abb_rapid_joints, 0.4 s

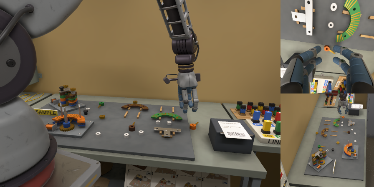R joints 17 48 93 -10 35 -33, 830 -204 96, 5 -12 -99, 91 42 0, 31, tips 18 -23 147, 18 24 147, -18 23 147, -18 -24 147. Torso joints 498. Base. Camera 84 -312 388, 87 38 -31, 40 -92 1
MoveAbsJ [16.6,47.9,93.1,-10.0,34.7,-33.3], vmax, fine, tool0;
g_MoveTo 30.9;
Set_thumb [18.0,-23.2,146.9];
Set_index [18.4,23.7,146.7];
Set_middle [-18.4,23.4,146.9];
Set_ring [-18.4,-23.5,146.6];
Set_torso [498.3];
Set_base [0.0,0.0,0.0];

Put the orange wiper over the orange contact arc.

MoveAbsJ [19.0,53.7,87.5,-11.2,33.7,-35.0], vmax, fine, tool0;
Set_index [18.4,23.4,147.0];
Set_middle [-18.4,23.5,147.0];
Set_ring [-18.4,-23.3,147.0];
Set_base [0.0,0.1,0.0];
